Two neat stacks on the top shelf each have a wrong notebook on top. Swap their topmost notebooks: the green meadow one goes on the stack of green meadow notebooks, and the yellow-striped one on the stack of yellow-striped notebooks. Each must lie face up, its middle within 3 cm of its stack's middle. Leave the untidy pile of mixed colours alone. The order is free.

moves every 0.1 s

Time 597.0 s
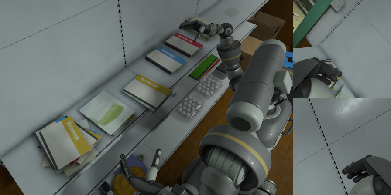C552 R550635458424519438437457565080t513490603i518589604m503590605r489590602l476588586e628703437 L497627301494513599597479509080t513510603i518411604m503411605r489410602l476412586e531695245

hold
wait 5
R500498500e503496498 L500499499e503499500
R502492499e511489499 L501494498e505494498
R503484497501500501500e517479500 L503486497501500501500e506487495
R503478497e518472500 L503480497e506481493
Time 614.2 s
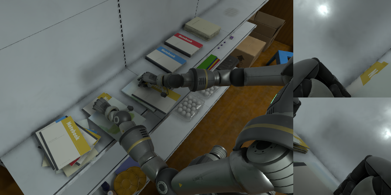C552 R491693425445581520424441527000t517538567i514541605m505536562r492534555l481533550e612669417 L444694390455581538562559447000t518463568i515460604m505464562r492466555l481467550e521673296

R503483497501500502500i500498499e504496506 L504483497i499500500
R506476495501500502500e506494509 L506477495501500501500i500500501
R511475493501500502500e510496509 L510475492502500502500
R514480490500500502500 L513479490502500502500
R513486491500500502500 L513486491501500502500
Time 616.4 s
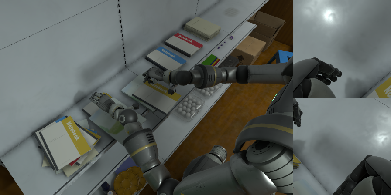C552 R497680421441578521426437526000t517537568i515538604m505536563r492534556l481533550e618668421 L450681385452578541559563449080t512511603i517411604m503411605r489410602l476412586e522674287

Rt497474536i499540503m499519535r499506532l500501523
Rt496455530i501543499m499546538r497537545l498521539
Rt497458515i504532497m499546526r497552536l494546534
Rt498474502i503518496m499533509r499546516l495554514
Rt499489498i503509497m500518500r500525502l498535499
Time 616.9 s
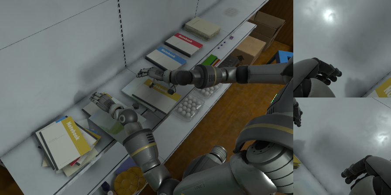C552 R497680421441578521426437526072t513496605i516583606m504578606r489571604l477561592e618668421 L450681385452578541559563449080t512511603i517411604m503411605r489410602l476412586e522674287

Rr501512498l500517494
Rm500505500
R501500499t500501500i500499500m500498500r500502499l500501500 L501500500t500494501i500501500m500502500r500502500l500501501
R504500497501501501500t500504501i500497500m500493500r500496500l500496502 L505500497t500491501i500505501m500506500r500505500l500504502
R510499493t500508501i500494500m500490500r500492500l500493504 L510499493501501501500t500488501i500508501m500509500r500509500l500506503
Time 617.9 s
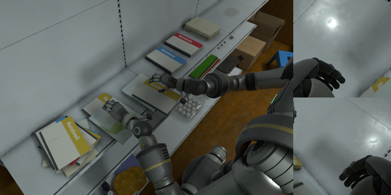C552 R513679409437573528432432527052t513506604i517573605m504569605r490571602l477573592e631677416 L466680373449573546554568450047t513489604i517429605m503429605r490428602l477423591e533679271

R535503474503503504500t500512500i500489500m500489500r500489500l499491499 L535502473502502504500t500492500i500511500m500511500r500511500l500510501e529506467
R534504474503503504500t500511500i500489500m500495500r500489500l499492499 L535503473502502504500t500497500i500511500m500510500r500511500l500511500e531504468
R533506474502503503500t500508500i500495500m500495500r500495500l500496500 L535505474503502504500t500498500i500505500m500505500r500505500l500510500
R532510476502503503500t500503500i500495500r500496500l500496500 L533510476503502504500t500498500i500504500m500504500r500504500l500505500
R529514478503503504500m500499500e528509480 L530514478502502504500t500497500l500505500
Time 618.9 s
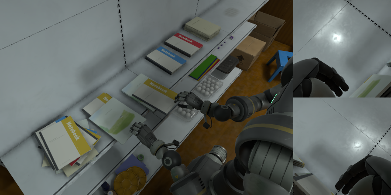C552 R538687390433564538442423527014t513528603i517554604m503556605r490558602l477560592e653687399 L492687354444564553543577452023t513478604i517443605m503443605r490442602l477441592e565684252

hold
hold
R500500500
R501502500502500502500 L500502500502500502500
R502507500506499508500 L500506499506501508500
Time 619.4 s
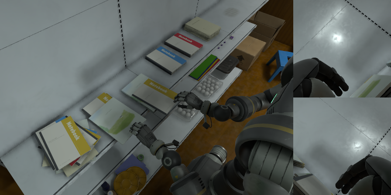C552 R538687390432563539443422526022t513522604i517557605m503557606r490558602l477560592e654687399 L491688354444563554542578453022t512478604i517443605m503442605r490442602l477441592e566685253

R502513500509498512500 L501512499508502512500
R501516499510498513500 L501516500509502514500
R498516500511498513500 L499516502509502515500
R495512502511498513500 L497512504510501514500
R492506505509499511500 L493506506508501511500
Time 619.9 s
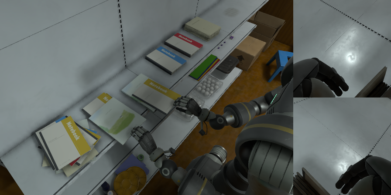C552 R537694391419537546463408508022t513522604i517557605m503557606r490557602l477560592e655687397 L491694355433537564519592467022t512478604i517443605m503442605r490442602l477441592e587693275

R488501509505499505500 L488502510503501507500
R484500510502499501500 L485500511
R484499511501500500500 L486500511e486502512
R488500509t500503500i500496500m500496500r500496500l500497500 L488500509t500498500i500503500m500503500r500503500l500503500
R494501507t500505500i500494500m500494500r500494500l500495500 L491500505t500496500i500505500m500505500r500505500l500505500
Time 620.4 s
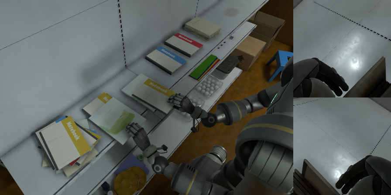C552 R529694396417530547467406503021t513522604i517556606m503556606r490557602l477559592e648687400 L484694361431531566513594469022t512478604i517444605m503443605r490443602l477441592e581694284

R498501505l500495500 L495501501l500505500
R500502502t500504500i500494499m500494499r500494500l500495500 L498502499t500497500i500505500m500505500r500505500l500505500
Rt500504500i500494499m500494499r500494500l500495500 L500502500t500497500i500505500m500505500r500505500l500505500
R500502500i500495500m500494500r500494500l500495500 L500502500t500497500i500505500m500505500r500505500l500505500
Rt500504500i500496500m500495500r500494500l500495500 Lt500497500i500506500m500505500r500505500l500505500
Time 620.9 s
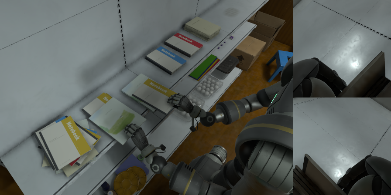C552 R529695397417530547467406503006t513529604i517547605m503547605r490547603l476551592e647687400 L482695361431531566513594469009t513473604i517451606m503451605r490451602l476449592e580695284

R500500500t500504500i500501500m500495500r500495499l500495500 L500500500t500497500i500506500m500505500r500505500l501505500
R500498500501500500500t500504500m500500499l501495500 L500498500500500501500t500497500i500501499m500505500r500505500l501505500
R500495500502499501500t501515495i500491497m500496498r500496500l501494500 L500495500501500503500t500499500i500501499m500503500r500505500l500504500
R499489500504499504500t504530483i499482492m501491495 L500489500502501506500t502484494i500510496m500503498r500505500l500505500
R499481501507499506500t507540470i498474486m501486492r501494497 L499480501503501508500t504468483i499519491m501507495r500504500
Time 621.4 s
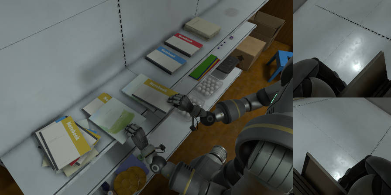C552 R529692397416527547469405499000t513532604i518546605m503545605r490542603l477543592e647686401 L482693361430527566508595470003t513471604i518454605m503456605r489458602l476456592e580695285

R497473502509499507500t506539472r501492496 L496472502504501510500t507459472i498526486m501510493
R495466504510499508500i498474486m500487493l500498500 L494466504505501512500t506461473i497526485r501507496
R494464505509500507500t504536474i498474485 L494465505504501511500t505463474i498528484m501511494r502508496l500501500e486500503
R494466504507500506500i498472484 L495467504504500508500t504465476e486500499
R496472502505500505500t502534476i498471483m500487492 L496472503503500506500i497531483e489500501
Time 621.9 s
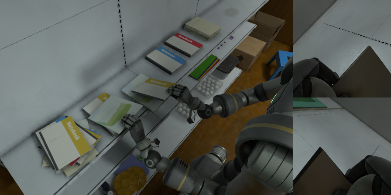C552 R526674399413508549482403483000t516536602i518548606m505544605r489538601l477541592e643684407 L480675363428508569490597478000t515465602i517453606m501457604r490461602l477459592e574695287

R497481502503500504500 L497480502502500504500i498531482r501505497e493500503
R498489502 L498488501502500502500
L500495500
hold
R501500500
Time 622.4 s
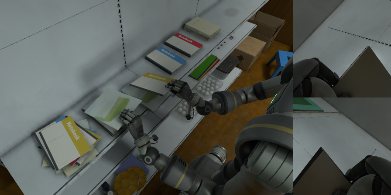C552 R525669400413504549485403480000t516536602i517548606m502542604r489538601l477540592e642683408 L479669363428504569486597480000t515466602i517453606m501458604r490462601l477459592e572695288

Rt501534476i498470482m502489493
R502499502 L502500502t501465476i498531481
R505499506t500534477 L507500506
R511498514 L516499512
R519496524 L527498520
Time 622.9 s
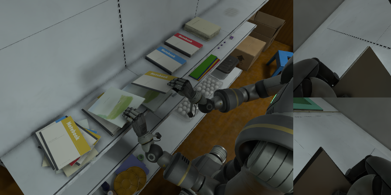C552 R529668404413504549485403481000t516536602i518548606m504543605r489538601l477540592e645682410 L484669367428504569487597480000t515466602i517454606m501458604r490462601l477459592e575695289

R525495531 L535497527e521500506
R527495534 L538496529e517499501
R527495535t499534477r501495498 L538498529499501500500t500465477r501504498e516499500
R527496535 L538498529e516499503
R527496535 L539500529e517499505
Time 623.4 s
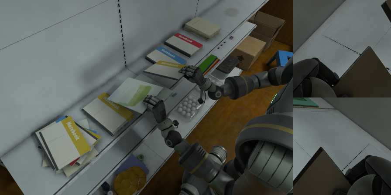C552 R544666423413504549485403481000t516536602i518548606m504543605r489537601l477540592e660671421 L505667383428505569487597479000t515466603i517454606m501458604r490461602l477459592e585695291

R527495535t498534477r502498499 L539501529500500500500e517498507
R527495534 L538506529499500499500e517497508
R526495533 L537513527e515497508
R522496528t497533477i498470481m500489493r501494497 L530520521e509499504
R515497519 L519526513500501500500e500500499
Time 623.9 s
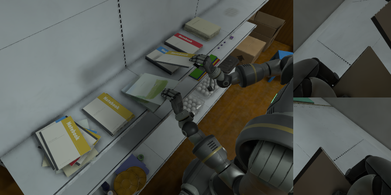C552 R557663440413504549485403481000t516536602i517548606m504543605r490538602l477540592e672658427 L523675397428507569488597478000t515466603i517454606m501458604r490461602l477459592e593693295

R508498510 L510529504499501497500t499465477i498532480e497501495
Rt497533478r501497498 L506529498497500492500e501500491
R500500501 L505527496495499488500e505499491
R500500500 L504524497495499487500e507498494
L502520498495499489500e507499497
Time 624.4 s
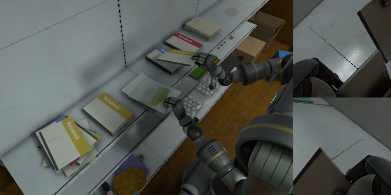C552 R558663442413504549485403481000t515536603i517548606m503543605r489538602l477540592e673655428 L527690396430524568505596472000t513469604i517456606m501458604r490460602l477459592e595693292

Rt497533478i498469481r502495497 L500515499495499490500t501462475i498529481e506499499
L500511500496499492500t499476489i499517492m502506497r500503499e505499499
L500508500497500495500t500497499i500501500m500501500r500501500
Rr502494496 Lt500499499i500499500m500499500r500499500l500499500
L500501500t500499499i500499500
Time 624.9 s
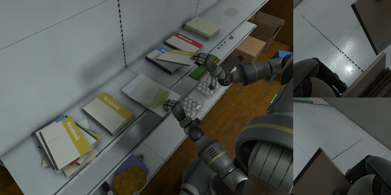C552 R558663442413504549485403481000t515535603i517548606m503542604r491538601l477540592e673656428 L527694396432533566514594467004t513472604i517455606m501457604r490459602l477459592e596693291

L500499500499500499500i500499500m500499500r500499500l500498500e499500499
Rm502489494r500497498 L500497500t500499500i500499500m500499500r500499500l500498500e498501498
L500496501t500502499i500496499m499495499r500495500l500495500e498501499
L501496503t500506500i500490499m499489500r500490500l500489500e498500501
L502497502t500510500i500487499m501489501r500486501l500485500e499500500
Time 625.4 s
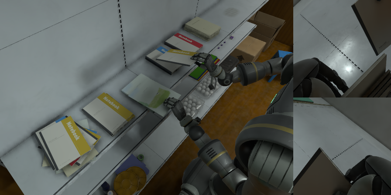C552 R558663442413504549485403481000t515535603i517548606m502542605r491539601l477540592e674656428 L527693397433534566514593467015t513476604i517448605m501449604r490452602l477451592e595693291

L505499498t500513500i500488500m501488501r500487500l500486500e502499496
L510500492t499511500m502492501r500492500e504499490
L516500487t499505500i500498500r500493499l500493500e507498483
L518500486t500498500e507497481
L516500487t500495500m501499500e504497482
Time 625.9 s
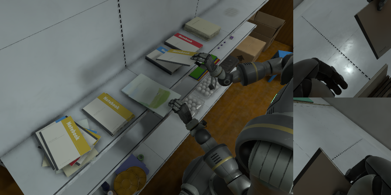C552 R558663442413504549485403481000t515535603i517548606m502542605r491539601l477540592e673656428 L534693391433534566514593467033t512486604i517439605m503440605r490439602l476437592e598692284

Ri498469480m503488493 L512500491e502498486
L506500496e500499493
hold
hold
hold
Le497501498
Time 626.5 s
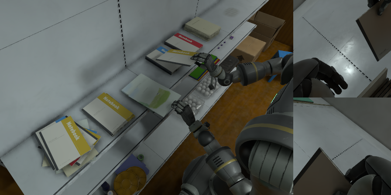C552 R558663442413504549485403481000t515535603i517547606m502542605r491539601l477540592e673655428 L536693390433534566514593467030t512483604i517440605m503439605r490439602l476437592e598692281

Le488502495
Le480503492
Le476503491
Le473503491
Le470502492
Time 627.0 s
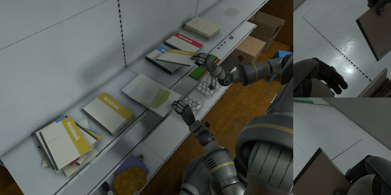C552 R558663442413504549485403481000t515535603i517547606m502542605r491539601l477540592e673656428 L536693390433534566514593467030t512482604i517440605m503439605r490439602l476437592e587693277

Le468501493
Le465500494
Le463499496
L499498501499499498500e476499499
L498495502497497495500e500500503
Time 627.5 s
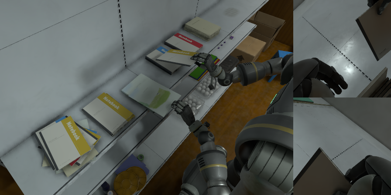C552 R558663442413504549485403481000t515535603i517547606m502542605r491539601l477540592e674656428 L536693390433535565516593466030t512482604i517440605m503439605r490439602l476437592e570693274

L499492503496497493500e517502505
L499492503496497493500
L495494504497497494500
L490497507498499496500e495501508
L485498510499500497500e477500509
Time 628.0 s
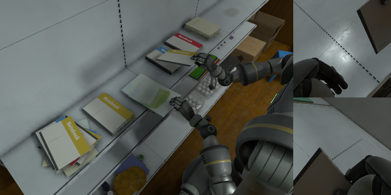C552 R559663442413504549485403481000t515535603i517547606m502542605r491539601l477540592e673656428 L534690392434547559528588462030t512482604i517440605m503439605r490439602l476437592e576694278

L480500513499501497500e476500512
L479500515498501496500e479500514
L480500515498501496500e475499514
L483500512499501497500t500499501e477498511
L488500508499501498500
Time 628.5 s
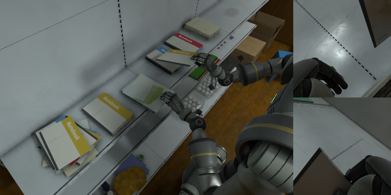C552 R558663442413504549485403481000t515535603i517547606m502542605r491539601l477540592e673656428 L523690400438552559533585459030t512482604i517440605m503439605r490439602l476437592e563693285

L495498503499500498500
L501494499498499496500
R497500498 L505489496496499493500
R493500493 L508484493494499492500
R484501485 L503482488495499493500t500503499i500497500m500497500r500497500l500497500
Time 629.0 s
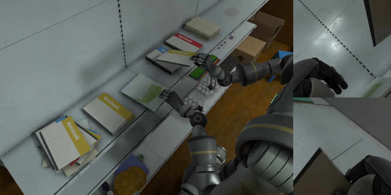C552 R557663441413504549485403481000t515535603i517547606m502542605r491539601l477540592e672657428 L524686399443561555541579454030t513482605i517440605m503439605r490439602l476437592e562693286

R474501476500501500500 L490482481497498496500t500507499i500493500m500494500r500494500l500494500
R467501469 L476484473499498498500t500510499i500490500m500491500r500491500l501493500
R465501466500501500500 L468486467500498499500t500512500i500489500m500489500r500489500l501490499e480491474
R464501466500501500500 L465487465500497499500t500510500i500491500m500491500r500490500l501492499e480489470
R465501466500501500500 L464489464499497498500m500494500r500494500l500494499e477485469
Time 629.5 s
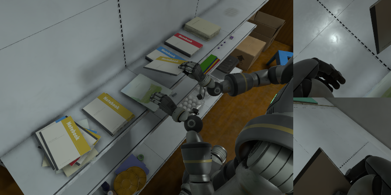C552 R540664425414504551485403481000t515535603i517547606m502542605r491539601l477540592e658671421 L512677384444566551547575454054t512494604i517427605m503427605r489427602l477425591e552689274

R464502466500501499500 L462491464499497498500e476482468
R464502466500501499500 L461492465499497499500e478480468
R465502466500501500500 L462493465499497499500e480478468
R465502467500501500500 L462493465500497499500e482476468
R464502466500501500500 L461494465500497499500e484475469
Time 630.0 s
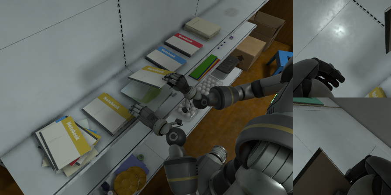C552 R520665406415505553483403482000t515535603i517547606m502542605r491539601l477540592e638682409 L490673364444568547551573455060t512497604i517425605m503425605r489424602l477423591e541678256

R464502466500501500500 L460495465499497499500e486473471
R465502466500501500500 L461496466499497498500e483467471
R465503466500501500500 L461497466499497498500e477456470
R465504466500501499500 L460497465499497499500e475449471
R465505466500501499500 L460497465499497499500e477446475
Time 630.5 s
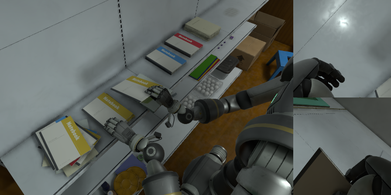C552 R500666387416505555482403482000t515535603i517547606m502542605r491539601l477540592e616686394 L468671344443571543556571457060t512497604i517425605m503425605r489424602l477423591e530656240

R465506466e461493474 L461496466499497499500e480446481
R465507467499501500500e457486481 L461497466499497498500e485454486
R466511467e455480484 L461498467500497498500e490462491
R467516468500501499500e454475481 L462498468500497499500e493469494
R473520473500501499500e460475478 L468498473499498499500e496480497
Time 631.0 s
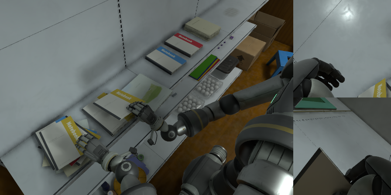C552 R481672369418506556481403483000t515535603i517547606m502542605r491539601l477540592e592677382 L447669326443572539560569459060t512497604i517425605m503425605r489424602l477423591e522633233

R483525482e471480478 L479499481499498499500
R493527491497501498500i498468480m502487492e484490481 L489499490
R501528495492501495500e498501486 L496499497
R505528496488501493500e505506490
R504524498488501493500i498470480m501488492r500496497e503503494
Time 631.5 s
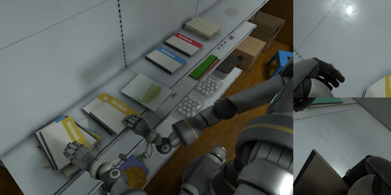C552 R477687363419517557475403494000t514533603i517545605m503542605r491540602l477540592e585673372 L440669320443573537561568460060t512497604i517425605m503425605r489424602l477423591e522630232

R502520499490501493500t499536476i498472481m501489493e502502497
R501516499492501493500e503503499
R500511500494501494500t498522490i499486493m500495497r500498499 L500500500
R500506500496500496500t501501500i500501501m500500501r500500501
R500503500498500497500t501501500r500501501l500501500
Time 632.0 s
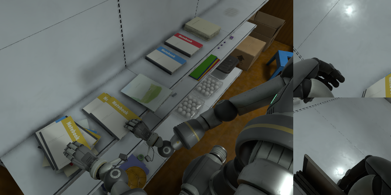C552 R478695362422532554466406507001t513530604i517544605m503543604r490540601l477540592e586674371 L440669320443573537561568460060t512497604i517425605m503425605r489424602l477423591e522630232

Rt500501499i500501500m500501500r501501500
R500498500499500499500t500502499i500501499r501501500l500502500
R500497500t500501499m500501499r500502500l500502500
R499497500t500498500i500505500m500505500r500506500l500505500e497496504
R497497499t499493500i500510500m500512500r500510500l500510500e494494503
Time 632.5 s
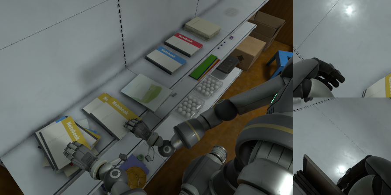C552 R478694362423534554464407508006t514528604i517547605m503545605r490543602l477543592e586673372 L440669320443573537561568460060t512497604i517425605m503425605r489424602l477423591e522630232

R498497497t499489500i500512501m501514501r500512500l500514500e496497501
R503499494t499487499i500510500m501512500r499514501l500514500e501501501
R510499491t499489499m500507500l500509500e506505502
R516500487t500496500i500503500m500503500r499507500l500507500
R518500485t500502500
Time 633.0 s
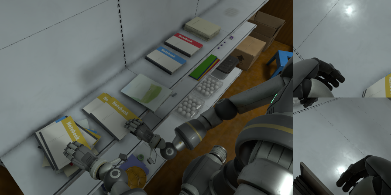C552 R481693358423534554464407508034t512513604i518560605m503560605r490560602l477560592e587675373 L440669320443573537561568460060t512497604i517425605m503425605r489424602l477423591e522630232

R516500487t500505501l500503500
R511501491
R504500496
hold
hold
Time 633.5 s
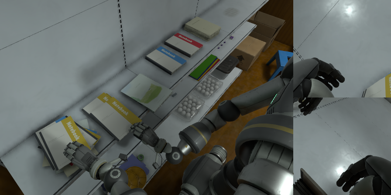C552 R486694354423534554464407508030t512518605i518561605m504561605r489561602l477562592e590677373 L440669320443573537561568460060t512497604i517425605m503425605r489424602l477423591e522630232

R498497500497501498500
R496493501495503496500
R496492502494503495500
R495493503494503495500e495496503
R493495506495502496500e491492506
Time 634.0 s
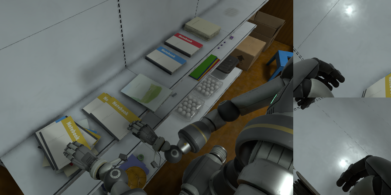C552 R484691355428544554459411517030t512518605i518561605m504561605r489561602l477562592e589676373 L440669320443573537561568460060t512497604i517425605m503425605r489424602l477423591e522630232

R489498510497500497500e491491506
R485500514497500498500e492492505
R483499517497500498500e489489506
R482500517497499498500e487486509
R483500517497499498500
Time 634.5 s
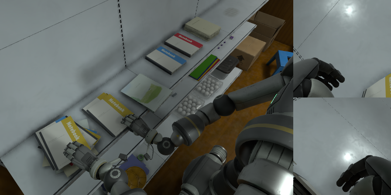C552 R476690363430550551455414523030t512518605i518561605m504561605r489561602l477562592e583670377 L440669320443573537561568460060t512497604i517425605m503425605r489424602l477423591e522630232

R487500512497499498500
R492499507
R499496502497501498500
R504493497495501496500e500498507
R507487494494501494500e499495513
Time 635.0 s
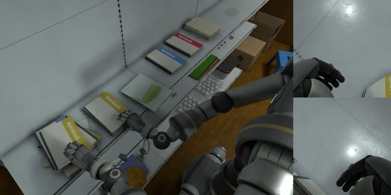C552 R473689365433557547451418528030t512518605i518561605m504561605r489561602l477562592e582668379 L440669320443573537561568460060t512497604i517425605m503425605r489424602l477423591e522630232

R509481494493501493500t500498500i500502500m500502500r500502500l500502500e497493516
R513476497494501494500t500495500i500505500m500505500r500505500l500505500e497490522
R517473503497501496500t500491500i500508500m500508500r500508500l500508500e500491526
R523470509497501497500t500489500i500510500m500510500r500510500l500511500e504490532
R529468515497501497500t500488500i500511500m500511500r500511500l500510499e507488537
